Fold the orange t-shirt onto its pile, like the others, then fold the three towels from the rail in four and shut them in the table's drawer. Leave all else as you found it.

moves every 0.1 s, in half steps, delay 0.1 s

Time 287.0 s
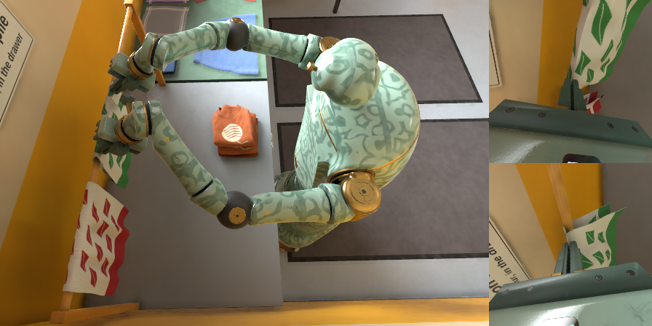C566 R401668387423564498564577501003e490662435 L403668337423564498564577502003e492670297

R515484500 L513484501
R515486500501500498500 L514486502
R515486500 L513486501
R513488499 L512488499498502499500
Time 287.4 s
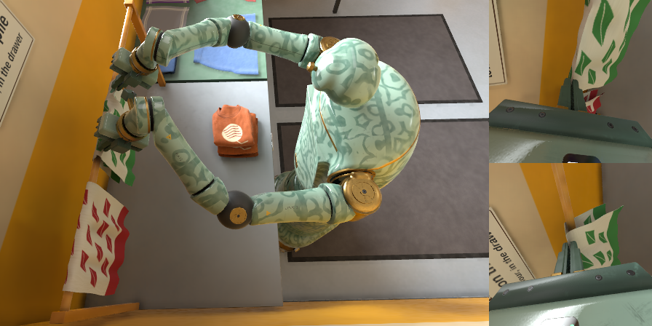C566 R404664387424564499564576501003e490660436 L405664337423564498564577502003e492668296

R511490500 L511490500
L506494501499500502500
hold
L503502499
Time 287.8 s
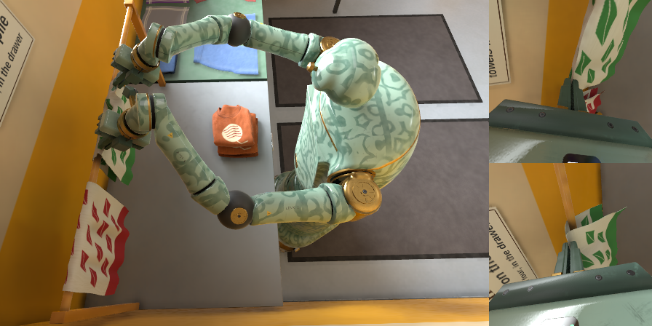C566 R405662387424564499564576501003e491659436 L407662337423564498564577501003e493667296

hold
hold
hold
hold
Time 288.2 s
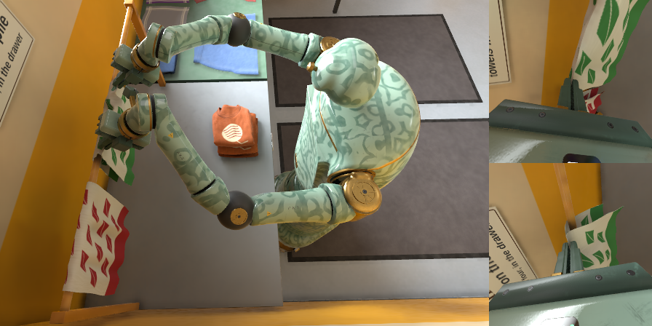C566 R405662387424565499565576501003e491659436 L407662337423564498564577501003e493667296

hold
hold
hold
hold
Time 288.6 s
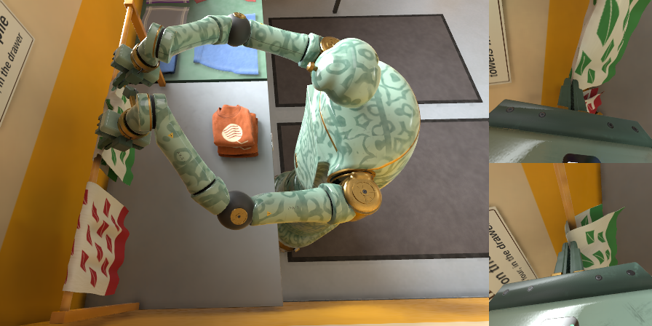C566 R405662387424565499565576501003e491659436 L407662337423564498564577501003e493667296

hold
hold
hold
hold
